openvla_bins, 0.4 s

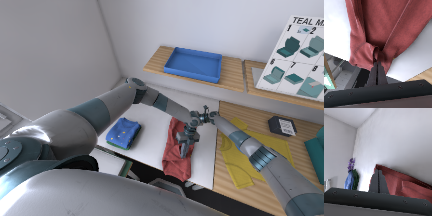R 138 86 921, -77 8 63, 55 59 60, 1. L 132 297 739, -13 91 40, 96 1 28, 2. Base. Head 18 52. Camera 1594, 0 -61 -79

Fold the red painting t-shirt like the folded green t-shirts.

129 128 129 128 127 129 1 129 129 128 128 128 128 0 128 128 128 128 128
